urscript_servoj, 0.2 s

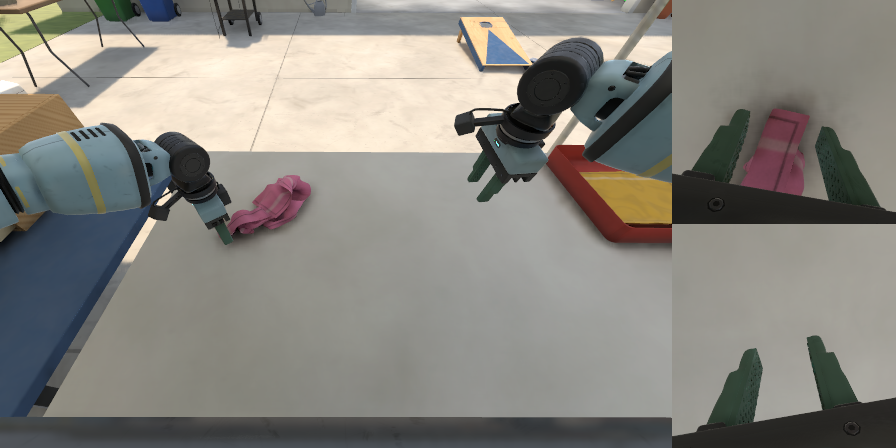R joints 116 47 -84 94 85 -89 -50, 572 -275 186, 14 1 -99, 98 10 14, 38. L joints 114 39 -107 79 92 -71 -13, 583 270 38, 1 -1 -100, 80 59 0, 55. Torso joints 409. Base. Head 0 50. Camera 189 0 530, 64 0 -77, 0 -100 0
servoj([2.0254, 0.8283, -1.4693, 1.6354, 1.4792, -1.5612, -0.8728]) # right
rq_move(166) # right
servoj([1.9944, 0.6759, -1.8687, 1.3827, 1.6010, -1.2387, -0.2274]) # left
rq_move(127) # left
set_torso([0.409])
set_base([0.000, 0.000, 0.0000])
set_head([0.0005, 0.8732])

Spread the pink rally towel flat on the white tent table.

servoj([1.9685, 0.6654, -1.8685, 1.3608, 1.5905, -1.2200, -0.2430]) # left
rq_move(134) # left
